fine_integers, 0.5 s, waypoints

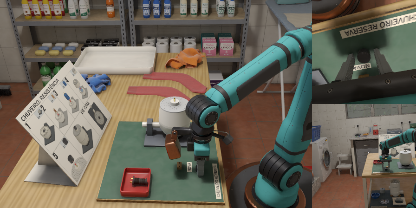R 433 199 31, 0 0 -100, 7 100 0, 44. Camera 564 1036 805, 1 -85 -53, -100 1 -3
43324,19907,3054,-1106,-31370,9,4424

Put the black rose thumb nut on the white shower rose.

43311,19884,2790,-1105,-31364,12,0
